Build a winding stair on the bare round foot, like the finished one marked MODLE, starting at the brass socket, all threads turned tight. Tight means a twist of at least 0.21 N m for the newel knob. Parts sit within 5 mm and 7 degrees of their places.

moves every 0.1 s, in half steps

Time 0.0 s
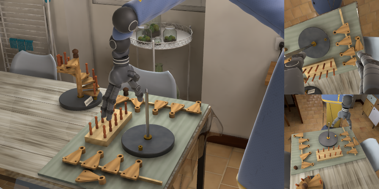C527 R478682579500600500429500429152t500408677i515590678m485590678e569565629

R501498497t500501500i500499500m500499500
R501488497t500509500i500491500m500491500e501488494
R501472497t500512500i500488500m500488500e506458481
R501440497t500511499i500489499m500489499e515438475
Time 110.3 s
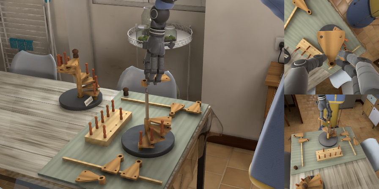C527 R506666605483598488532494406026t500476676i515526678m485523678e611569670

R515524490i500493498e505520511
R505526497t500505499m500498500e501520509
R501524497e500518507
R501518497e500518507
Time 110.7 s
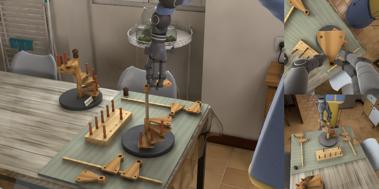C527 R507672604484598488532493406026t500475677i515526678m485522678e611572671

R501512497e502512506
R501508497e499508503
R499508496500500500500
hold
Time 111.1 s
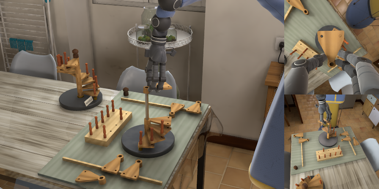C527 R507674604484598487532493406026t500475677i515526678m485523678e611573671

hold
hold
hold
R499496496505500497500t500508497i500492498m500496498
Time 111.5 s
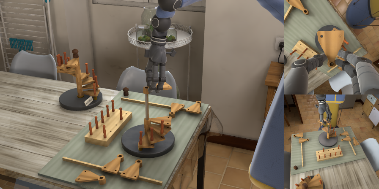C527 R507674604484598487532493406026t500475677i515526678m485523678e611574671

R498496494509500492500t500509497i500491498m500495498
R497498492510500490500t500510497i500490498m500494498e462470473
R497504492512500492500e469464473
R499518496i500490497e479476480
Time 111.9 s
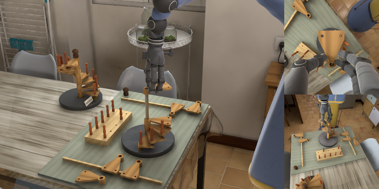C527 R506675603490599494532498405025t500476676i515526678m485522678e604568666

R501534497e489500495
R503554501498500501500e498526511
R503570501498500504500i500489497e498548518
R502578499t500510496m500494498e494556519
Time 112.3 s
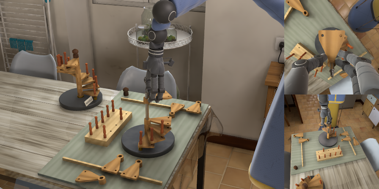C527 R506687603489599493532497405024t500477676i515526678m485522678e602571667

R502580499499500503500t500511496i500487496m500493498e492554517
R502576499t500512496i500486496m500492498
R502568499t500512496
R502550499
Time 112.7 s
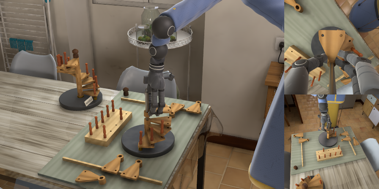C527 R506702603489599493533497406024t500477676i515526678m485522678e599581669

R502528499
hold
R502502499
hold
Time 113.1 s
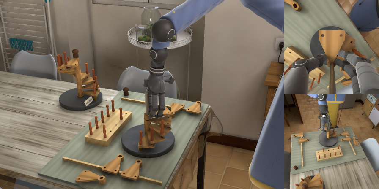C527 R506705603488599493533497406024t500477676i515526678m485522678e598583669

hold
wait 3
R501500497502500499500
R499498498502498496500
R498496497503496493500
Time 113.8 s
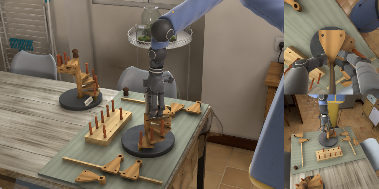C527 R506705603489599493533497406024t500477676i515526678m485521678e597583669

R498494497503496493500
R498494497501498494500
Rt500508497i500489496m500496498
hold
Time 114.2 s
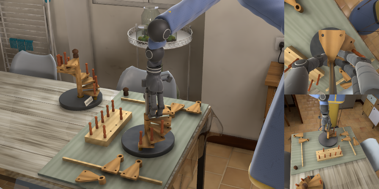C527 R506705603493600494535496406024t500477676i515525678m485521678e594582667

hold
R501498497t500504499i500495499m500498500
Rt500501500i500500501m500500501
Rt500499500i500502500m500501500
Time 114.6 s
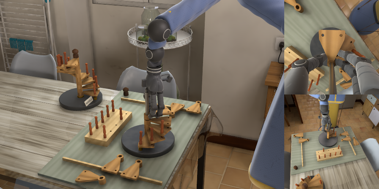C527 R506705603493600494535497406026t500476677i515527679m485522678e594582667

Rt500498500i500503500m500503500
Rt500496500i500503500m500504500
Rt500492500i500507500m500509500
Rt500488500i500509500m500512500
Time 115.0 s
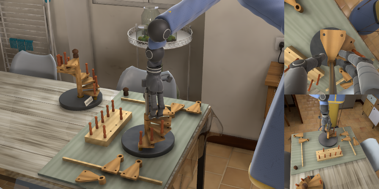C527 R506705603493600494535497406034t500472677i515530679m485527678e594582667

Ri500506499
hold
hold
R501490497
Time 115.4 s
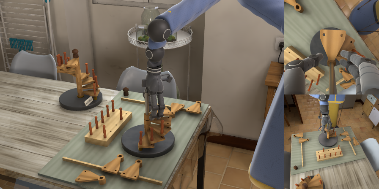C527 R506705603493600494535497406051t500462677i515536678m485536678e594582667

R501478497
R501462497e507476495
R501450497
R501446497
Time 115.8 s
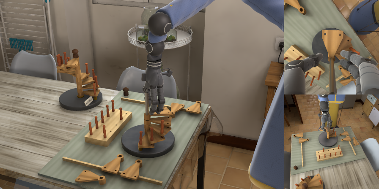C527 R506696603493600494535497406052t500462677i515536678m485536678e596577666

R501456497
R499470498
R499484498
hold
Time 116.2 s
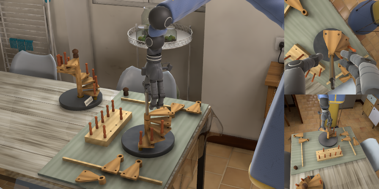C527 R506692604493600494535497406052t500462677i515536678m485536678e597574666

hold
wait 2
R502498496498502504500
R505498497496504508500
R509500499492508513500
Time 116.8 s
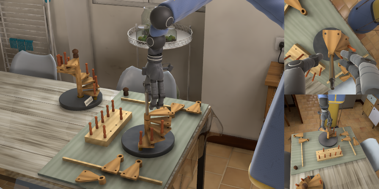C527 R506692603491599493534496406052t500462677i515536678m485536678e600575668

R509500499490510517500
R509500499491508516500
R505502497494506512500
R502518496e519520514
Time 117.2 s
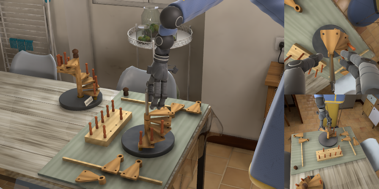C527 R507692603480597488528494404052t500462677i515536678m485536678e610580673

R499536496e500524507
R501544497e495530506
R501542497e495532506
R503536498e496528505
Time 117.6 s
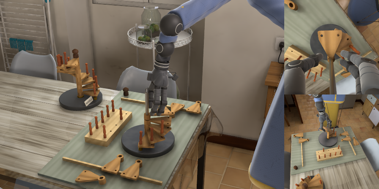C527 R507701603480597487528493404052t500462677i515536678m485536678e608585674

R501526497
R501512497501500502500
R501504497
hold
